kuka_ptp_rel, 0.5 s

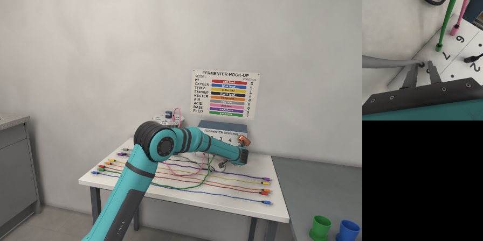R joints 31 27 90 76 51 -62, 947 -327 47, 80 40 -45, -8 81 59, 27. Camera -336 -468 652, 91 30 -30, 33 -94 4

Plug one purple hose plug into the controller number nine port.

PTP_REL {A1 2.05, A2 -1.86, A3 -3.60, A4 -12.65, A5 -1.14, A6 15.34}
